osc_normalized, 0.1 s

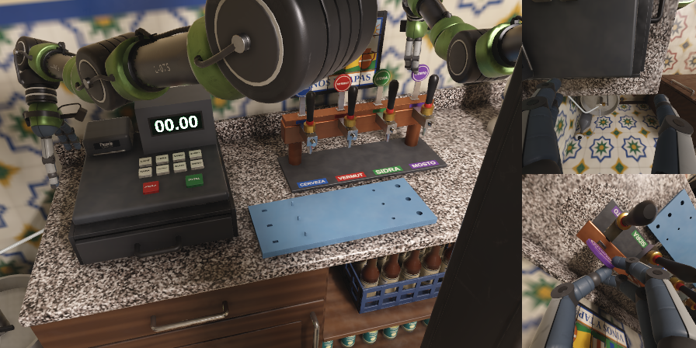R 762 -339 1182, -14 -1 -99, -76 64 10, 0, tips 0 -5 141, 12 12 146, -12 -4 140. L 581 627 1149, 0 0 -100, -99 12 0, 126, tips 0 75 145, 12 -74 147, -12 -74 147. Base. Camera -289 327 1687, 79 -15 -60, -21 -98 -4

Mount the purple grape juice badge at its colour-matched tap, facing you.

[-0.042, -0.019, 0.077, 0.000, 0.000, 0.000, 0.46, 0.000, -0.053, 0.007, 0.000, 0.058, 0.002, 0.000, 0.058, 0.011, 0.000, 0.000, 0.000, 0.000, 0.000, 0.000, -1.00, 0.000, 0.000, 0.000, 0.000, 0.000, 0.000, 0.000, 0.000, 0.000, 0.000, 0.000, 0.000]
